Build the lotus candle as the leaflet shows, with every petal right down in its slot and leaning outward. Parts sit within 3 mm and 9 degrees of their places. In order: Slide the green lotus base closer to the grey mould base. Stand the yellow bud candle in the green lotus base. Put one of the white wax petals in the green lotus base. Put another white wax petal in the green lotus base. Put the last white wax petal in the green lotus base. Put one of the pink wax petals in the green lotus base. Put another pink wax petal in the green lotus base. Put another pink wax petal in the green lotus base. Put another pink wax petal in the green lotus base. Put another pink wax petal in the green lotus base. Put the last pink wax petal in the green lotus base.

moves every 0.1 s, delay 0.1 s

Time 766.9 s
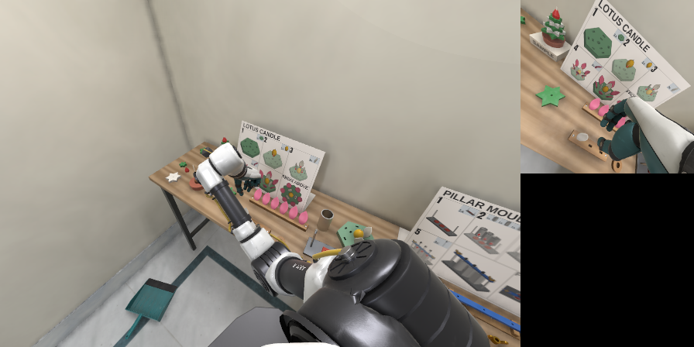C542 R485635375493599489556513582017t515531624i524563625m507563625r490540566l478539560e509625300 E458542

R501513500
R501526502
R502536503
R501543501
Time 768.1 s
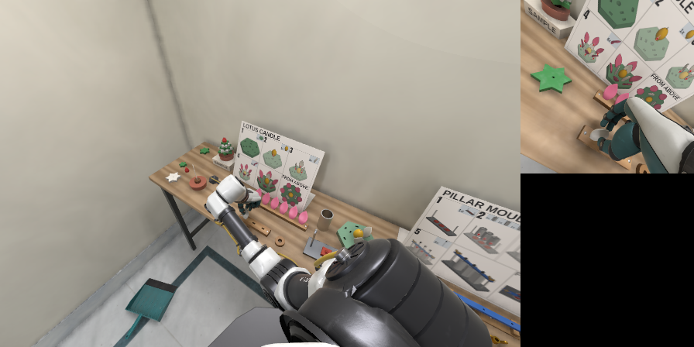C542 R485666376493599489556513582017t515531624i524563625m507563625r490540566l478539560e514631292 E458542

hold
hold
R499499500t500505500i500496500m500495500
R498499500
Rt500505500i500496500m500495500
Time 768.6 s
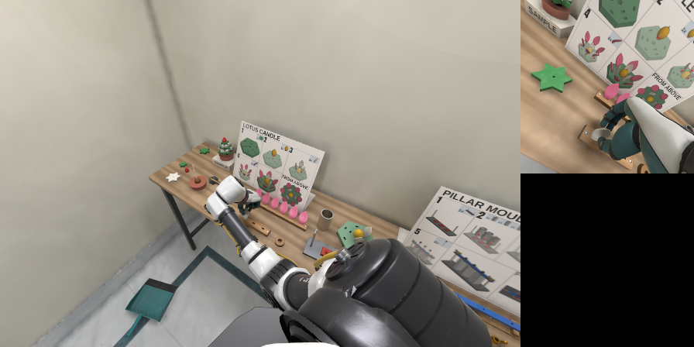C542 R484666376493599489556513582011t515534624i524560625m507559625r490540566l478539560e514631292 E458542

Rt500504500i500496500m500495500
Rt500504500i500496500m500495500
Rt500504500i500495500m500495500
Rt500499500i500495500m500500499
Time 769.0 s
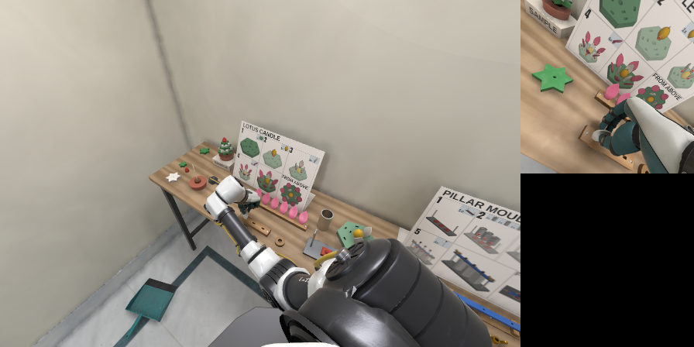C542 R484666376493599490556513582003t515537625i524556625m507555626r490540566l478539560e514631292 E458542

Ri500495500
Rt500506498i499499499m499496498
Rt501514496i499498498m499493498r500501498l501500498
Rt502519493i498495497m499491497r500500497
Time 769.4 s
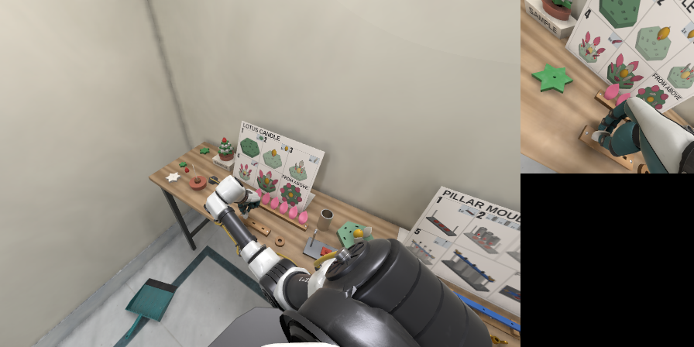C542 R484666376493599490556513582002t515537624i524554625m506554625r490540565l478539559e514631292 E458542

Rt502518494l501500497
Rt502516494i498493497m499491496r500500497
R499499499r500500497l501500497
Rr500500497
R499497499r500500497l500500498
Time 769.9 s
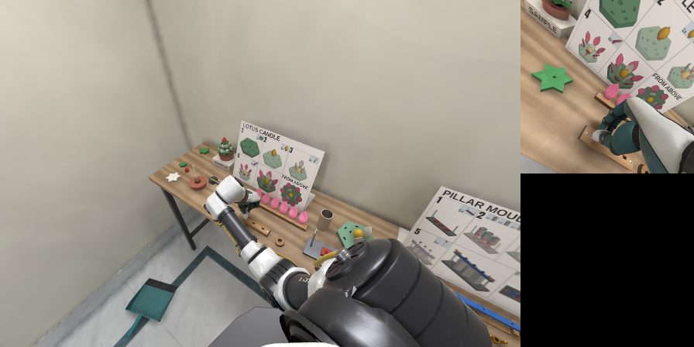C542 R484666376493599490556513582001t515539624i523554625m505554626r490540561l479539555e514631292 E458542

R500495499r500500497l500500498
R500490499
R500483500t501516494m500490495r499501498l500501498
R501474500
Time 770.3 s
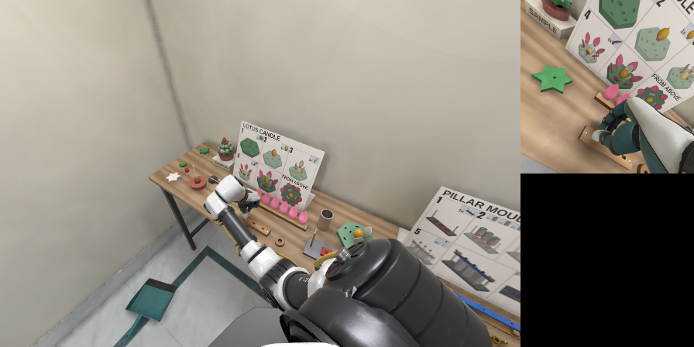C542 R484664376493599490556513582001t515539624i523554625m505554626r491540558l479539553e514630292 E458542

R501466500
R501461500r500501499l500501499
R500459500
R499468498
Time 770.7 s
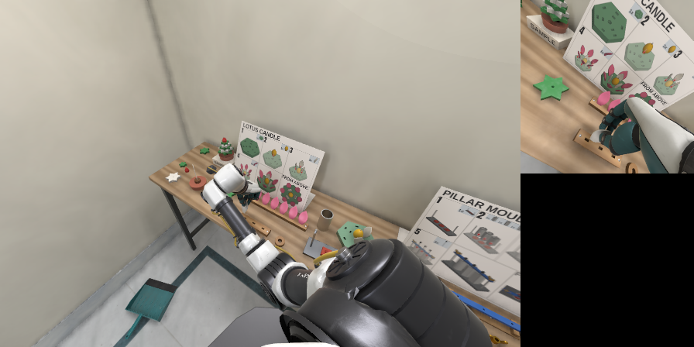C542 R485650377492599490556513582001t515539624i523554625m506554625r490541557l478541552e512628297 E458542

R498479497r500502499l500501499
R498490496
hold
hold
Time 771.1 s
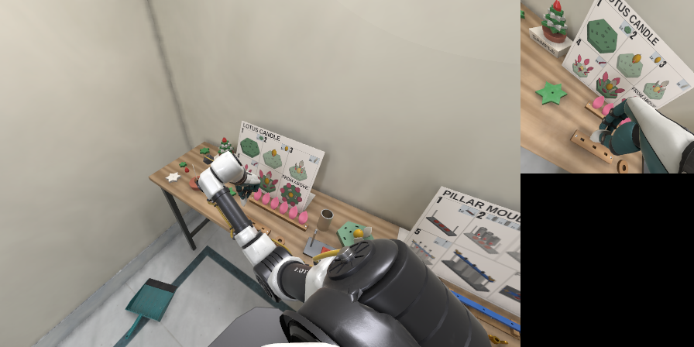C542 R484643376493599490556513582001t515539624i523554625m506554625r490543556l478542551e510627298 E458542

hold
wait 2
B502502494
B506505485
Rt500515495i499493498 B510508474
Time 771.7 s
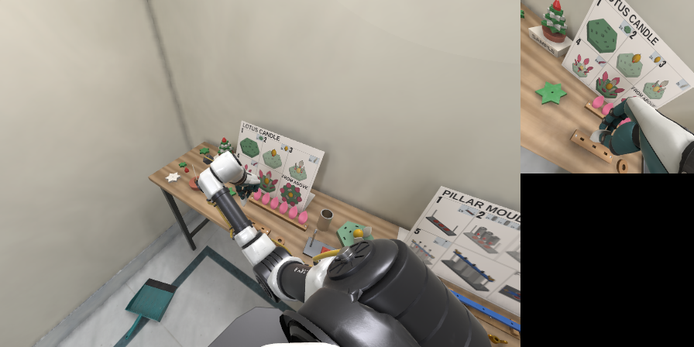C542 R484643376493599490556513582001t515539624i523554625m506554625r490543556l478542551e509627298 E458542

B514511463
R498499500 B519514453
B522517445
B524519438
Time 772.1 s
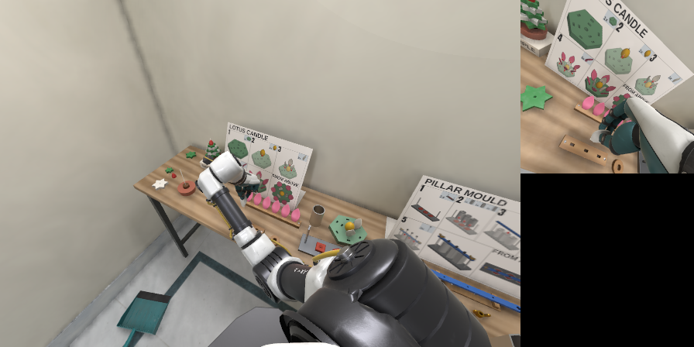C542 R484643376493599490556513582001t515538625i524554625m506554625r490543556l478542551e509627298 E458542

B527520431
B529521428
B531522424
B531522423
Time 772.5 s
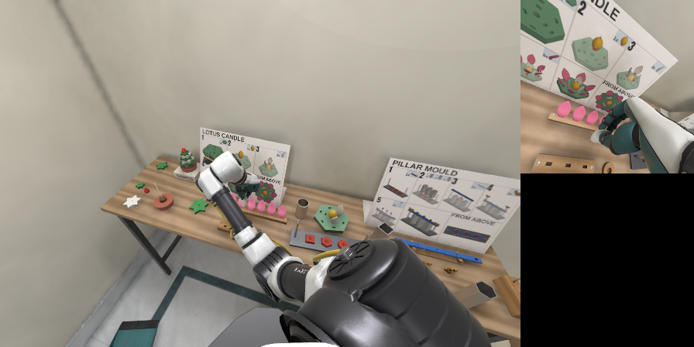C542 R484643376492599490556513582001t515538625i524554625m506554625r490543556l478542551e510627298 E458542

B530522423
B530522422
Rm500490494 B529521427
B527520432
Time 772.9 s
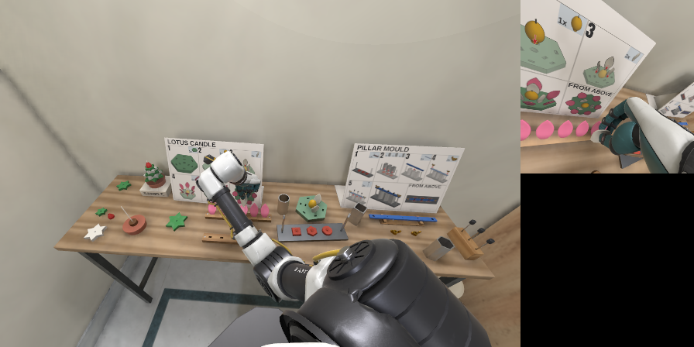C542 R484643376493599490556513582001t515538625i524554625m506554625r490543556l478542551e510627298 E458542

B524518438
B522516445
B518514454
B514511463
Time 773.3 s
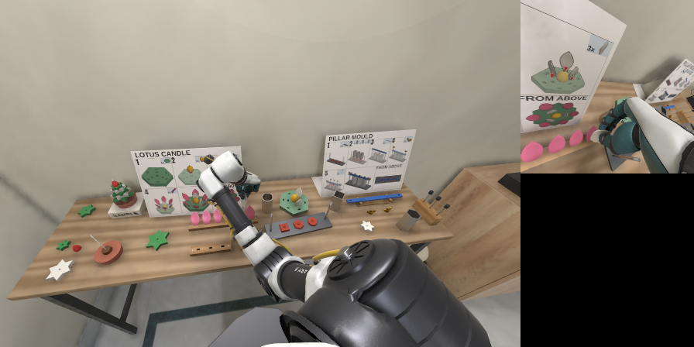C542 R485643376493599489556513582001t515538625i524554625m508553625r490543556l478542551e511627298 E458542

B510508474
B506505484
hold
hold
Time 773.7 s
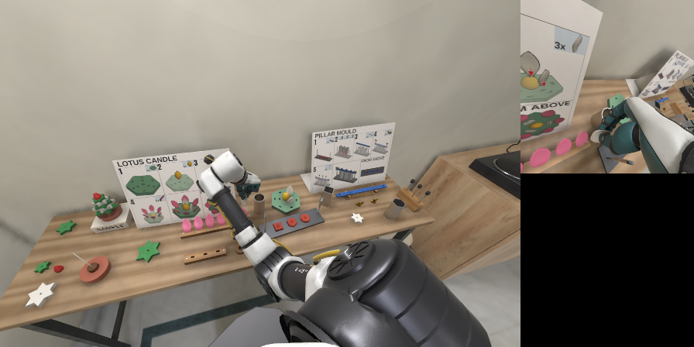C542 R485643376493599489556513582001t515538625i524554625m508553625r490543556l478542551e511627298 E458542

R502492499500498500500 B500500500
R503487501500494500500
R506484505500486500500
R510486507500479500500
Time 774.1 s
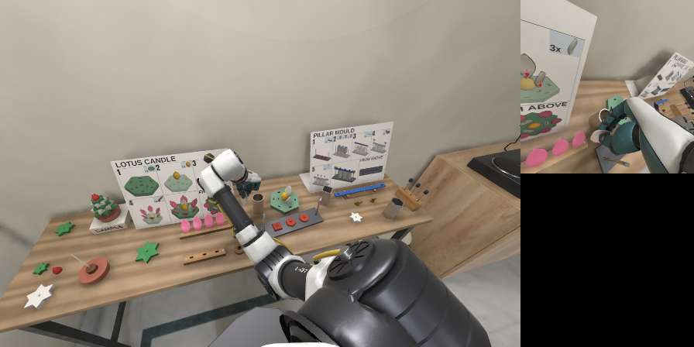C542 R485640377493599489550513585001t515538625i524554625m508553625r490543556l478542551e513627300 E458542

R515488510500473500500
R517491511501469500500
R518494511501468500500
R518495511500468500500
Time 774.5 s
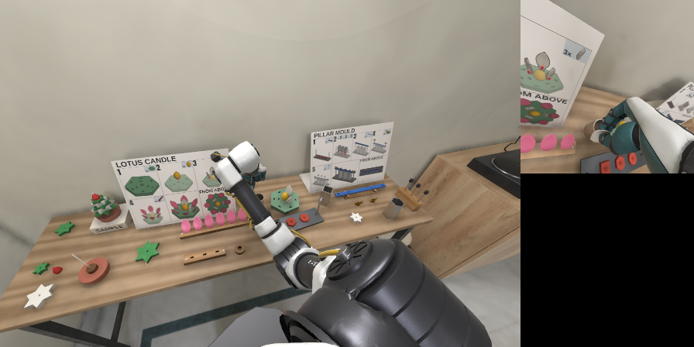C542 R492636382499599488512512599001t515538625i524554625m508553625r490543556l478542551e531625306 E458542

R517496511500468501500
R517497511500468501500
R517498511500468501500
R518498511500468501500t501516495i499495498m498489495
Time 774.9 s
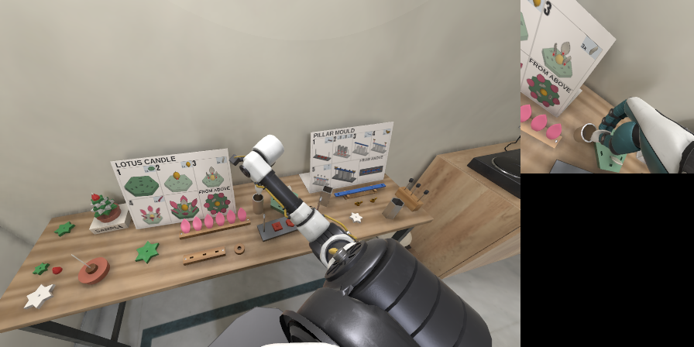C542 R500635387505599488465513593001t515538625i524554625m508553625r490543556l478542551e555615313 E458542

R518498511500468501500
R517499511500468501500
R517500512500468501500
R517501512500468501500
